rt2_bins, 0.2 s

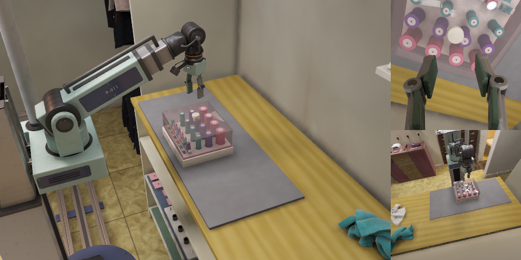R 533 7 1115, -1 0 -100, -41 91 0, 45. Base. Camera 67 -1230 1854, 29 77 -57, 93 -37 -3

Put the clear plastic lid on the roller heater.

1 128 128 128 128 128 128 135 128 128 128
